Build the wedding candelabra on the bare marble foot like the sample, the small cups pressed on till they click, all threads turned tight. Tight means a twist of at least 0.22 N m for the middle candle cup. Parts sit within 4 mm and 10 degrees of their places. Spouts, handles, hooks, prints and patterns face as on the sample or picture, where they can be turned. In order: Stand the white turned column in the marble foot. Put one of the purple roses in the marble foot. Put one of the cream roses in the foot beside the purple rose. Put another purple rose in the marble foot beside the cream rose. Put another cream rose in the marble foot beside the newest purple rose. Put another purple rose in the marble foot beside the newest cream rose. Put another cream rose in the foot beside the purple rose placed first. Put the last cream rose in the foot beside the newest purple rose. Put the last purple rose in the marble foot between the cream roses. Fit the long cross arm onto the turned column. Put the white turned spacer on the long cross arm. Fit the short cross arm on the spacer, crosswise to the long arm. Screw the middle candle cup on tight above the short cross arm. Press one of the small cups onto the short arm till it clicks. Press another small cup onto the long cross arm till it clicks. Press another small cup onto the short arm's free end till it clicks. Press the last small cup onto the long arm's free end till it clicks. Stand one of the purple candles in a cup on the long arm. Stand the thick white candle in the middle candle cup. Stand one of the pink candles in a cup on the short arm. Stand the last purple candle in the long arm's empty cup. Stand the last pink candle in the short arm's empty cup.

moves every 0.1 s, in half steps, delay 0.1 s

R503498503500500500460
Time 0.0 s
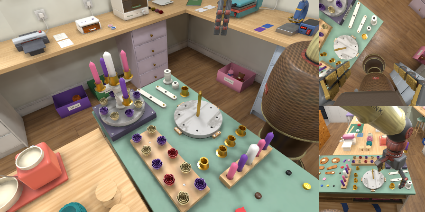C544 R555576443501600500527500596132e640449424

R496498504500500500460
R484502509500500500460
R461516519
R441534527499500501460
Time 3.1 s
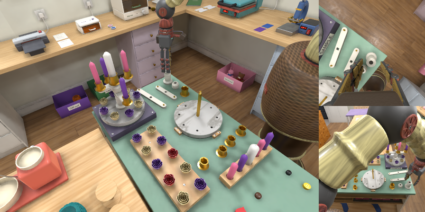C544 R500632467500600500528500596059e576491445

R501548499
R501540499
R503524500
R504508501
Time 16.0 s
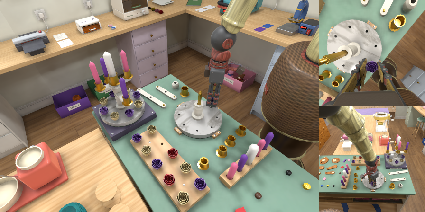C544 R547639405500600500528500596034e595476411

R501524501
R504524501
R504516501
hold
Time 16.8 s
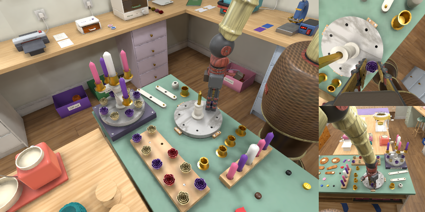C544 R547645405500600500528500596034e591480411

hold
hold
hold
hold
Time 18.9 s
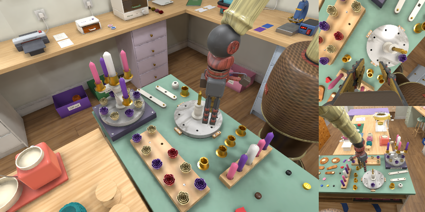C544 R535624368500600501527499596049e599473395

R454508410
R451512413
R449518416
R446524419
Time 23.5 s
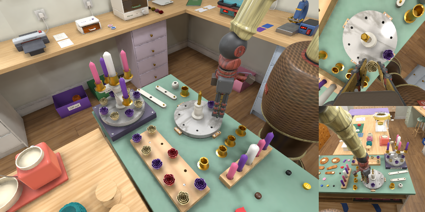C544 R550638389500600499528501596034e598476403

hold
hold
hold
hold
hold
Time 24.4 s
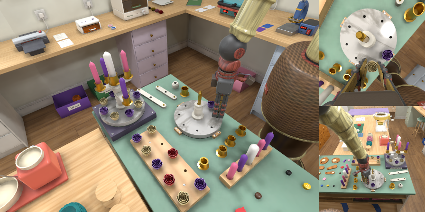C544 R551640390500600500528500596034e597477403

R501524501
R503516500
hold
R504500501
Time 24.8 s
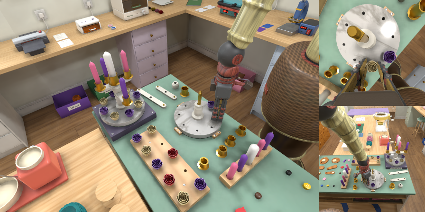C544 R551645390500600500527500596034e594480402

hold
hold
R503498503500500500511
hold
hold
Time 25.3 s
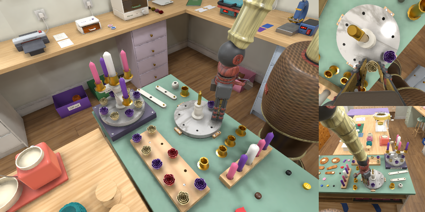C544 R551645390500600500527500596034e594480402

hold
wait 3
R503496500
hold
hold
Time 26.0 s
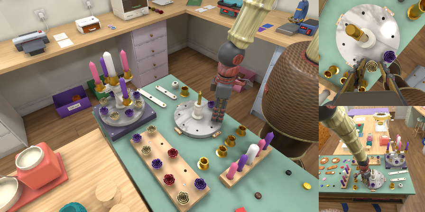C544 R551645390500600500527500596045e594480402

R501496501
R501494501500500500504
R501486501
R501474501
R503462500
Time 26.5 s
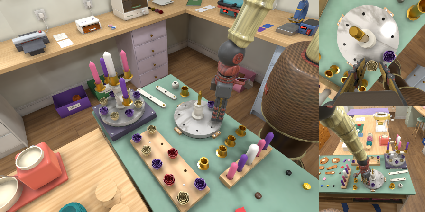C544 R551643390500600500527500596045e594480402

R504456498
R496460483500498500500
R485468463500496500500
R474478433500494500500
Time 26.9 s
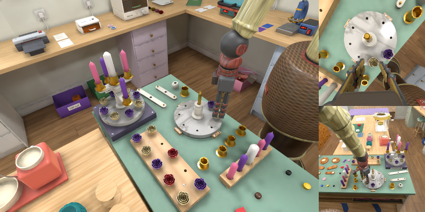C544 R550635387499600500526500596049e599475403

R465484410499492499500
R461488400499490499500
R462490399500490500500
R462492399499490501500
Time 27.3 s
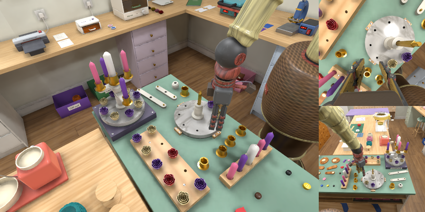C544 R542633368500600500520500598049e597477394

R464494400499490501500
R461496400497492500500
R461498400497492500500
R461500400499490501500
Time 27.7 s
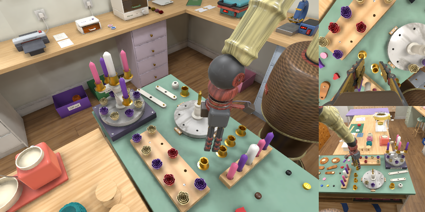C544 R533632345501600501514499599049e593483382

R462502401499490501500
R464504406497492500500
R467508417496492502500
R478514437497494503500
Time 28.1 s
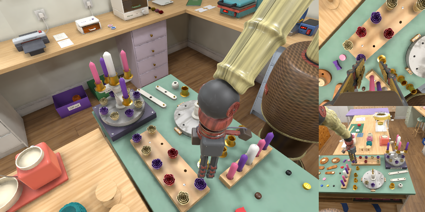C544 R524634324501600501507499600049e589493371

R487520461499496501500
R493530481
R498538496
R503534503
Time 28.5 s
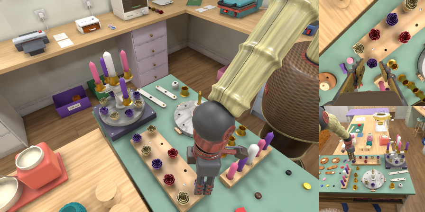C544 R521640316501600500504499600049e585501365

R503524503
R501508501
hold
hold
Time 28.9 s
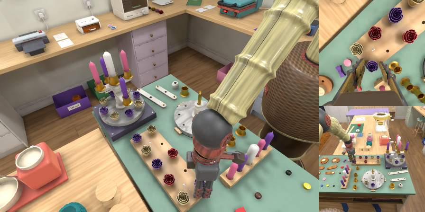C544 R521645316500600500504500600049e584505363

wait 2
R503498503500500500480
hold
R503498503
hold
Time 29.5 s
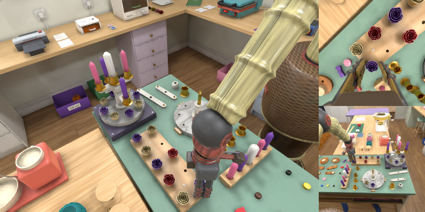C544 R521645316500600500504500600049e584505364

hold
hold
hold
hold
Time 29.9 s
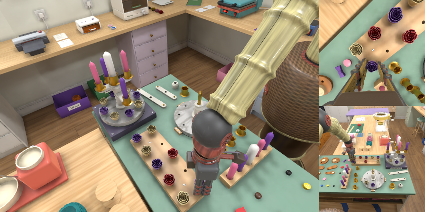C544 R521646316500600500504500600035e584505364

R501486501
R501474501500500500493
R501462501499500501504
R504458504
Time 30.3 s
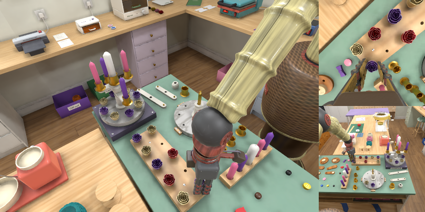C544 R521643316500600500504500600034e584504364

R509462516
R515468535
R523478561501500499500
R530482581
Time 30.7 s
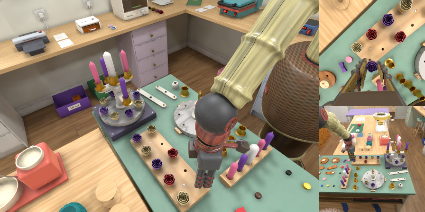C544 R522636320500600499504501600034e587497367

R535486590
R536490594
R536494594
R536498594
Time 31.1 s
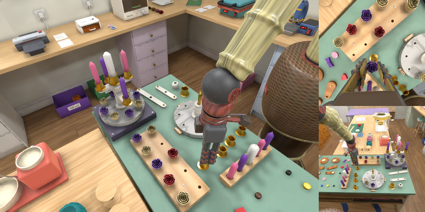C544 R529634339500600499504501600034e591488378

R535500596
R535502596
R535502590
R531506585
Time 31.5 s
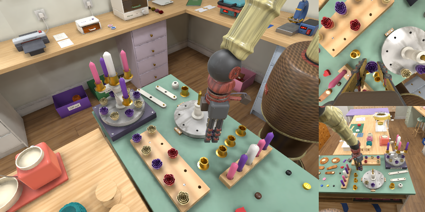C544 R536634359500600499504501600034e594481388

R528510571
R521512554
R513512533
R509510516
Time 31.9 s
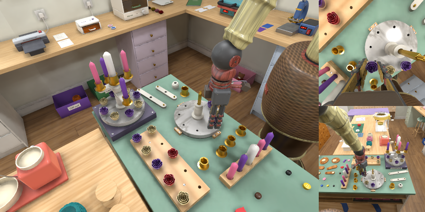C544 R542637374500600499504501600034e595479395

R503504505
hold
hold
hold
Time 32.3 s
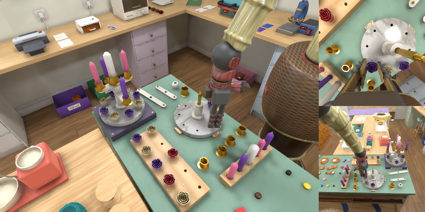C544 R542639377500600500504500600034e594480396

R503496503
hold
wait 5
R501500501
R501506501
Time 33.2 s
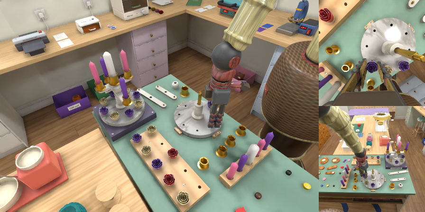C544 R543639377500600500504500600034e594480396

R501518501
R501526501
R504524501
R504514501
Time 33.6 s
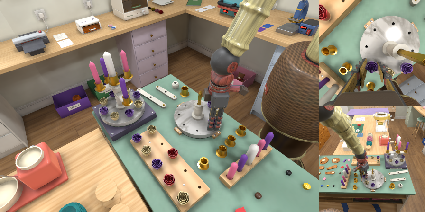C544 R542644377501600500504500600034e592483395

R504506501
hold
R501496501
hold
